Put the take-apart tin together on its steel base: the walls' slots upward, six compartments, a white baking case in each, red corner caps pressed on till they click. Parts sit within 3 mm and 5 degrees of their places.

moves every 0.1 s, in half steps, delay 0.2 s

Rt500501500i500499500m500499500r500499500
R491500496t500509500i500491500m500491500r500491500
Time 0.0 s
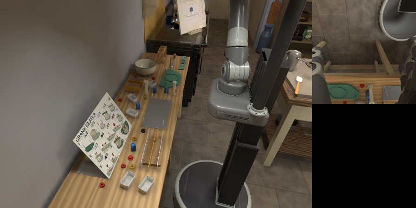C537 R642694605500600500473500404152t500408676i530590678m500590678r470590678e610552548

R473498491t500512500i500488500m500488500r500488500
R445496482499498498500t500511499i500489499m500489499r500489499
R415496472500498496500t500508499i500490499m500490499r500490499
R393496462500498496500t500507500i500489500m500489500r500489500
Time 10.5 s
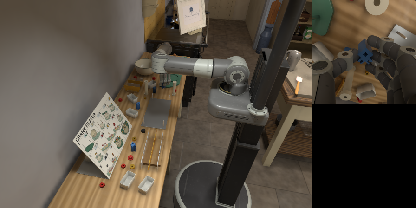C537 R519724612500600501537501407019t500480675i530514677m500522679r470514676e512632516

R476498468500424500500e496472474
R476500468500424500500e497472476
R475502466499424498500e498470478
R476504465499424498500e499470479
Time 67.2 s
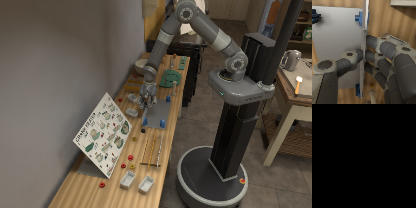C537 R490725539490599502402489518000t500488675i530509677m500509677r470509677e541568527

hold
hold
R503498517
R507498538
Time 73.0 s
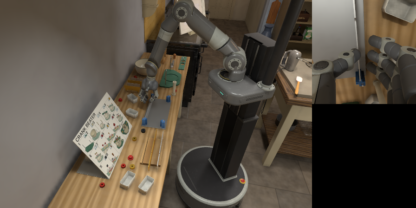C537 R490726569489599503407488535012t500482675i530517678m500517678r470517678e541570545

R453466599501560497500
R453480596500558500500
R464490578500548500500
R475496560500536500500
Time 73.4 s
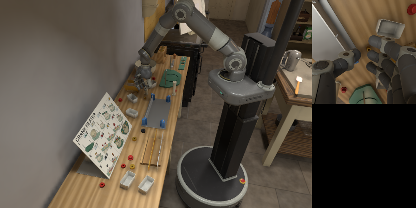C537 R481716590493600507431490572012t500482675i530517678m500517678r470517678e537576544

R479500546503528501500e479532501
R480504547503528501500e479536504
R470510565500538500500e474556518
R463520588500550500500
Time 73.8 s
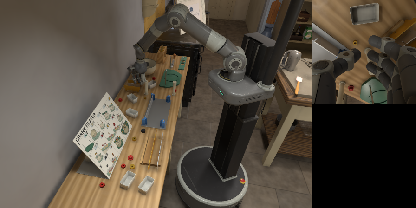C537 R475715603495600509453490588012t500482675i530517678m500517678r470517678e532584546

R460532595500554500500
R460540588499552503500
R465544577499546503500
R471548567501540502500
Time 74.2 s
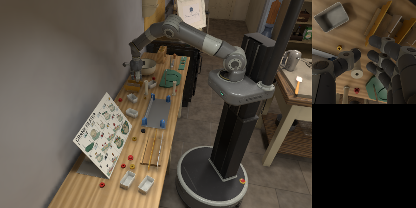C537 R467721622500600509489491599012t500482675i530517678m500517678r470517678e526605556

R473548556501534502500
R480538540501524502500
R490524525501514502500
R495510510
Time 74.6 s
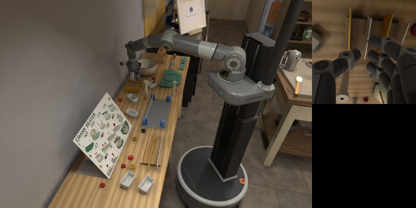C537 R460731635502600508518492598012t500482675i530517678m500517678r470517678e526628568

R499502505501502502500
R499498503
hold
R499502498
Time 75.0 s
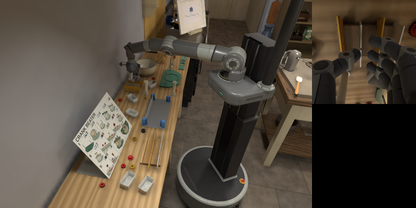C537 R459733638502600508523491597012t500482675i530517678m500517678r470517678e527631570

R500510496500498500500
R501520495
R500528496500498500500
R500534496
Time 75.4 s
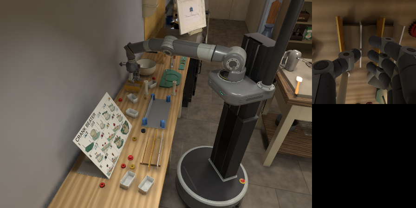C537 R460734637502600508522491597012t500482675i530517678m500517678r470517678e527632570

R501530497500498500500
R500520500
hold
hold
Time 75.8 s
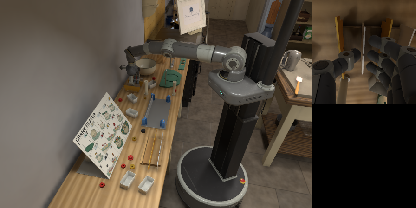C537 R459741637502600508521491597012t500482675i530517678m500517678r470517678e528637570

R500498500
Rt500504500i500496500m500496500r500496500
hold
Ri500496500r500496500
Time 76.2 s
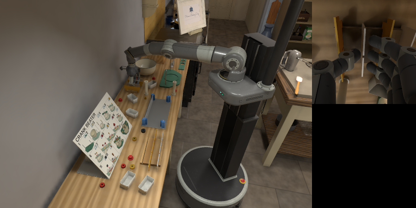C537 R460742637502600508521491597011t500482675i530516678m500516678r470516678e528637570

Rt500504500i500496500m500496500r500496500
Ri500496500m500496500r500496500
Rt500503500i500496500m500496500r500496500
Rt500501500i500495500m500496500r500495500
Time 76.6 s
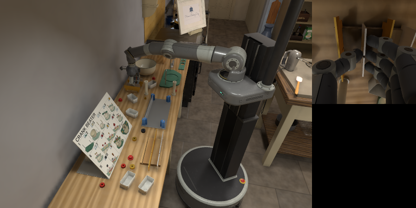C537 R460742637502600508521491597002t500486675i530512678m500512678r470511678e528637570

Ri500499500m500501500r500499500
Rt500509496i500496498m500496498r500496498
Rt500518491i500493496m500493496r500493496
Rt500522489i500490495m500489495r500490495
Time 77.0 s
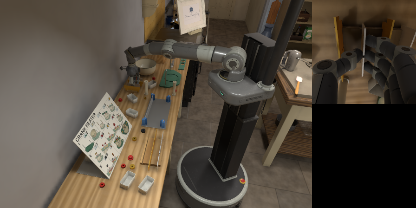C537 R460741637502600508521491597000t500486676i530510678m500510678r470510678e528637570

R500500500t500520490m500490496r500490495
Ri500489495r500489495
hold
hold
R500486500
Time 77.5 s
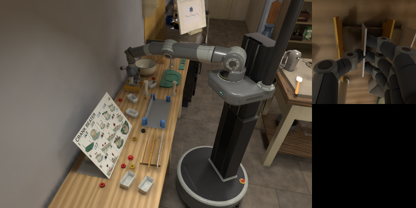C537 R460742637502600508521491597000t500489675i530509677m500509677r470509677e528637570

R500470500
R499450498
R502432499
R502402499
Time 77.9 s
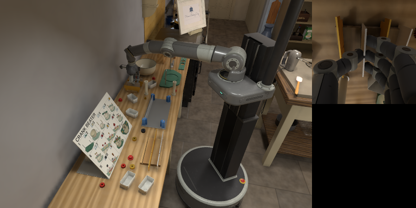C537 R460736637502600508521491597000t500489675i530509677m500509677r470509677e527631569

R504384495
R520392487
R539418476
R556452466
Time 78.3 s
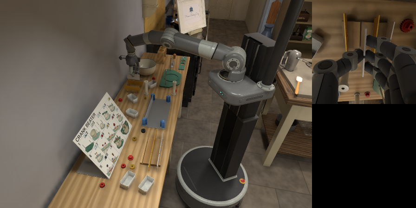C537 R461713636501600509521491597000t500489675i530509677m500509677r470509677e527612564

R570482457
R579496452
R589498446502498499500
R599500440e527422444
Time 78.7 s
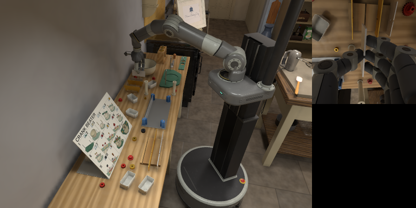C537 R476707627501600509521491597000t500489675i530509677m500509677r470509677e530592553

R606500433
R610500431501498497500
R613500431
R614500433
